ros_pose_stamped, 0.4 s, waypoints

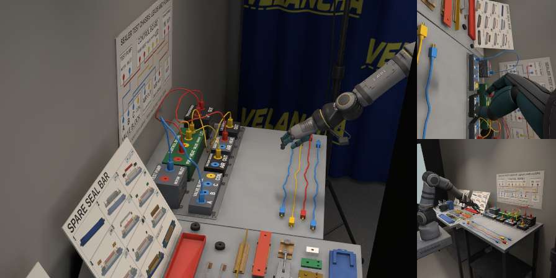R 524 17 156, 40 -38 -83, 82 56 13, 12, tips 12 22 104, 13 56 106, 5 36 62. Base. Camera 482 1643 969, 15 -88 -44, -98 -19 3
pose: {position: {x: 0.5244, y: 0.0175, z: 0.1559}, orientation: {x: 0.461, y: 0.839, z: -0.075, w: 0.279}}
gripper: {position: 0.0122}
thumb: {thumb_x: 0.0125, thumb_y: 0.0215, thumb_z: 0.1044}
index: {index_x: 0.0131, index_y: 0.0564, index_z: 0.1057}
middle: {middle_x: 0.0053, middle_y: 0.0363, middle_z: 0.0620}
base: {forward: 0.0000, left: 0.0000, turn_left: 0.000}

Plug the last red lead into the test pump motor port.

pose: {position: {x: 0.5042, y: 0.0434, z: 0.1322}, orientation: {x: 0.563, y: 0.821, z: 0.052, w: 0.084}}
gripper: {position: 0.0125}
thumb: {thumb_x: 0.0121, thumb_y: 0.0213, thumb_z: 0.1043}
index: {index_x: 0.0129, index_y: 0.0562, index_z: 0.1057}
middle: {middle_x: 0.0053, middle_y: 0.0363, middle_z: 0.0621}
base: {forward: -0.0001, left: 0.0001, turn_left: 0.000}
